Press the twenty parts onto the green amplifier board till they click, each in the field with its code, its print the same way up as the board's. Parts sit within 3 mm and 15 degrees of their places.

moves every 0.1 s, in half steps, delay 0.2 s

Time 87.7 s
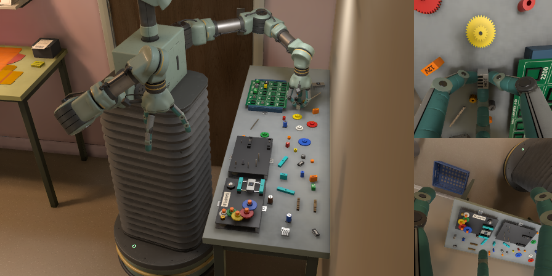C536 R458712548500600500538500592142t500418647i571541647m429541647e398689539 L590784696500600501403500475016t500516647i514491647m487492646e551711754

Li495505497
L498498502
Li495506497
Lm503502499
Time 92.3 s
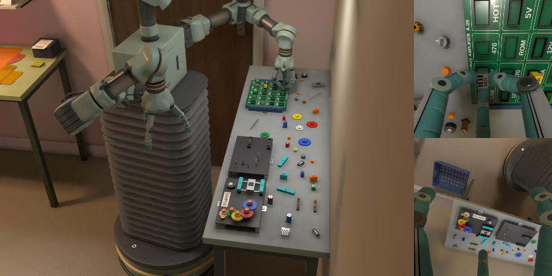C536 R458712548500600500538500592142t500418647i571541647m429541647e398689539 L578782731499600496405498469019t500518647i515491647m486492646e532711786

Li501499500
L498496500m499499500
L498488500
L498478500i498501499
L498470500t500496498i494503497m505503498
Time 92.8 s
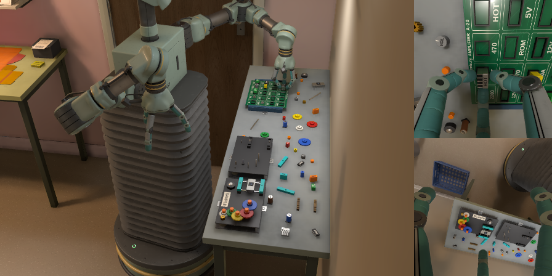C536 R458712548500600500538500592142t500418647i571541647m429541647e398689539 L578782731499600496405498469024t500520647i517490647m483490646e532711786

L498470502t500497500i497502500m502501500
L498476500t500496501i497502501m503502501
L498482500502500498500i498501501m502501501
L498488498t500496500i496502500m503502500
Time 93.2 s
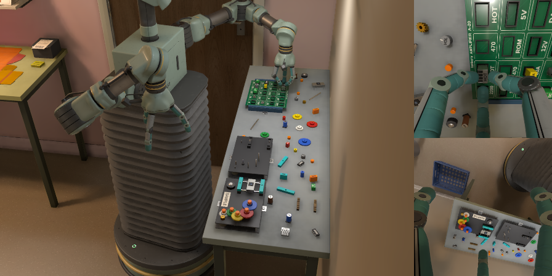C536 R458712548500600500538500592142t500418647i571541647m429541647e398689539 L578778731499600496405498469018t500517646i514492646m486492646e531710786

L498492496504500498500t500494500i495503500m504503500
Lt500494500m504502500
L498498496504500500500t500495500i496503500m504502500
L498500498t500494500i495503500m504502500
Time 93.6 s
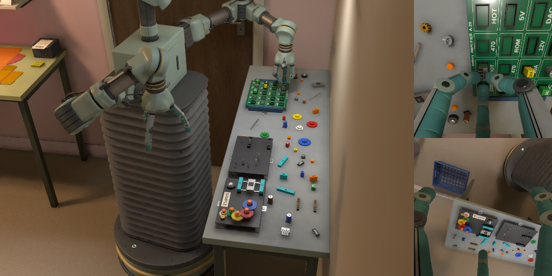C536 R458712548500600500538500592142t500418647i571541647m429541647e398689539 L578776731500600498405499469007t500511647i510494647m489494647e532709785

L496502498504500500500t500494500i495503500m504502500
L496506500m504502500
L496510500m505503500
L498514500t500494497i493505496m505504497
